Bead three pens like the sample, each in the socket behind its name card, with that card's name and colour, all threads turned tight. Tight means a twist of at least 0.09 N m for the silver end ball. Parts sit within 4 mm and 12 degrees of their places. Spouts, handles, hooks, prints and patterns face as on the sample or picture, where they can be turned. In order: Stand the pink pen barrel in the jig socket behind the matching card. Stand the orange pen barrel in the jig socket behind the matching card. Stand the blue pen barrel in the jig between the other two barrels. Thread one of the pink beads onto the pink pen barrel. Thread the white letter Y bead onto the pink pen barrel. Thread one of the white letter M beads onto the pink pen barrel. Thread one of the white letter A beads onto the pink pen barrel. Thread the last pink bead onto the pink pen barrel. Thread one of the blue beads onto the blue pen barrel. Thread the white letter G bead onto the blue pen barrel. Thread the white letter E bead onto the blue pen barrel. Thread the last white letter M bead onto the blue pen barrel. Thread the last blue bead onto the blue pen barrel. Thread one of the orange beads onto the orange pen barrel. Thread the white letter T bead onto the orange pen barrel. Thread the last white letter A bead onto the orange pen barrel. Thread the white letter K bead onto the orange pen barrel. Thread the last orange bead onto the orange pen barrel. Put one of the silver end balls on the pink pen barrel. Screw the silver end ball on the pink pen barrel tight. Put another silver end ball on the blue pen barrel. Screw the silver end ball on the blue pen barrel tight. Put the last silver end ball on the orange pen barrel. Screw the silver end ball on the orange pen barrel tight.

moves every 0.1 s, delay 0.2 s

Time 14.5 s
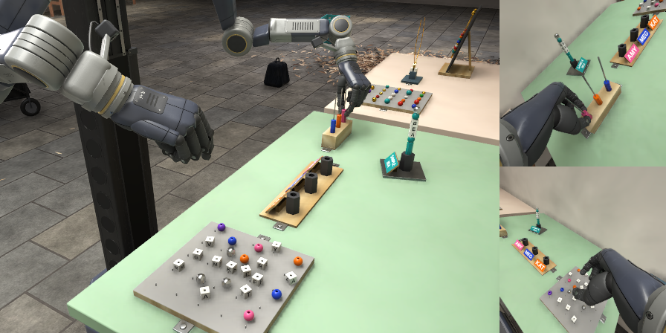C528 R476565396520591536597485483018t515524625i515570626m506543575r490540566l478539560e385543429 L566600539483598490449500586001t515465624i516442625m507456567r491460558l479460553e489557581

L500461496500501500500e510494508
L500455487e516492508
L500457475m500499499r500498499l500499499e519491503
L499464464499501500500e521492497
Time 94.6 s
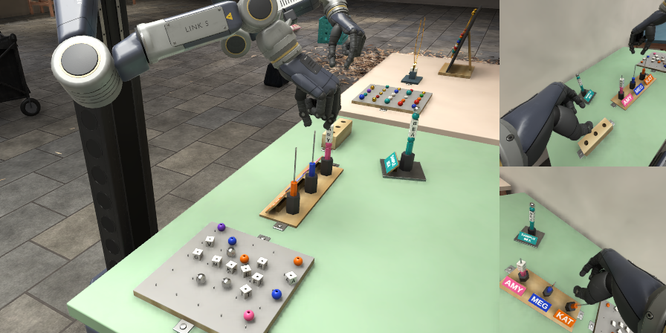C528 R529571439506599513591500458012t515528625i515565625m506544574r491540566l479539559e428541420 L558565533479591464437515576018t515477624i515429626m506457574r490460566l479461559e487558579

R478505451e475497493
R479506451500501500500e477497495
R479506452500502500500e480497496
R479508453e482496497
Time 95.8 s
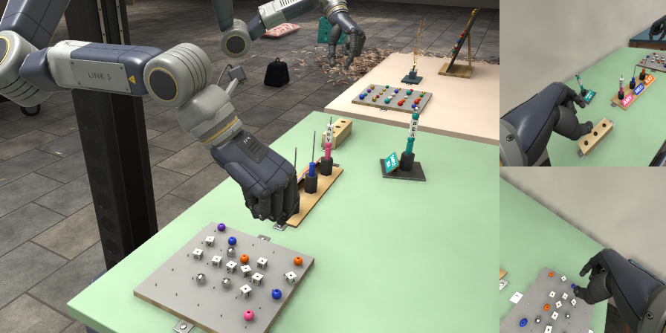C528 R505583378506599512588500453012t515528625i515565625m506544574r491540566l479539559e407538415 L558565533479591464436515576018t515477624i515429626m506457574r490460566l479461559e487558579

R488538476499501500500
R493534486499502500500
R497526495
R498515499
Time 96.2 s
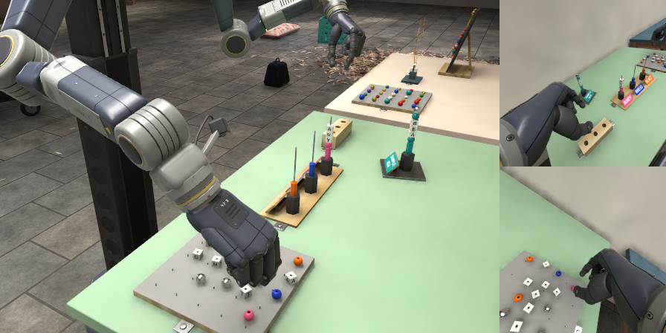C528 R499598363507599513587500451012t515528625i515565625m506544574r491540566l479539559e410538415 L558564533479591464437515576018t515477624i515429626m506457574r490460566l479461559e487558579

R499507501
hold
hold
hold
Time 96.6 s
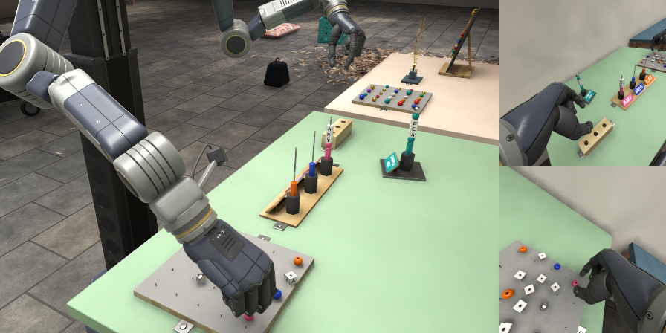C528 R498606362507599512587500450012t515528625i515565625m506544574r491540566l479539559e413539416 L558564533479591464437515576018t515477624i515429626m506457574r490460566l479461559e487558579

hold
hold
R500499502
hold
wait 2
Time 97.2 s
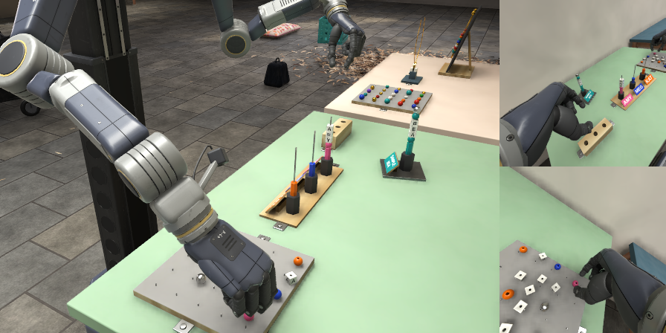C528 R498606362507599512587500450012t515528625i515565625m506544574r491540566l479539559e413539416 L558564533479591464437515576018t515477624i515429626m506457574r490460566l479461559e487558579

R500504500
R500509500
R500511501
R500510501
R499507501
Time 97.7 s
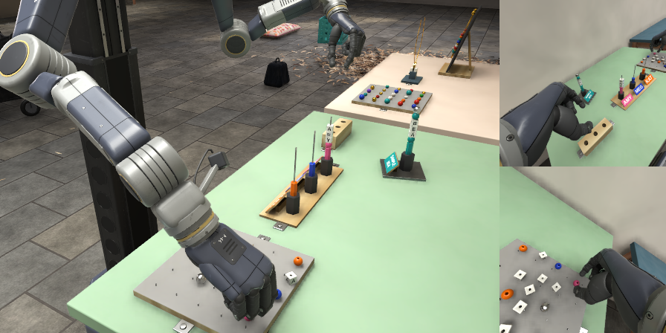C528 R498608362507599512587500450012t515528625i515565625m506544574r491540566l479539559e414539416 L558564533479591464437515576018t515477624i515429626m506457574r490460566l479461559e487558579

R499504501
R499502500
hold
hold
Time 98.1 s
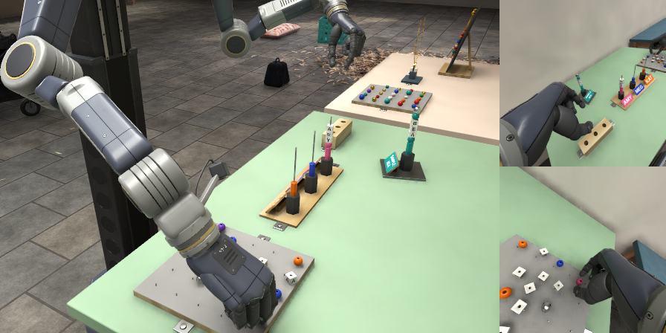C528 R498612362507599512587500450012t515528625i515565625m506544574r491540566l479539559e416540417 L558564533479591464437515576018t515477624i515429626m506457574r490460566l479461559e487558579

hold
hold
R499499500
hold
hold
Rt500501499
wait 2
Rt500499500
hold
Rt500502501i500496500
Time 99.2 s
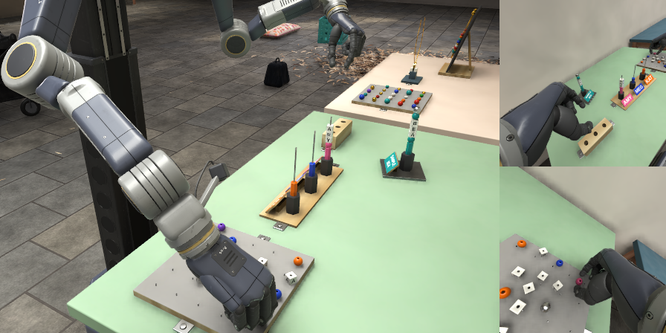C528 R498612362507599512587500450011t515528624i515565625m506544574r491540566l479539559e416540417 L558564533479591464437515576018t515477624i515429626m506457574r490460566l479461559e487558579

Rt500503500i500495500
Rt500504500i500495500
Rt500505500i501495500m500500501
Ri501495500
Rt500499500i500498500
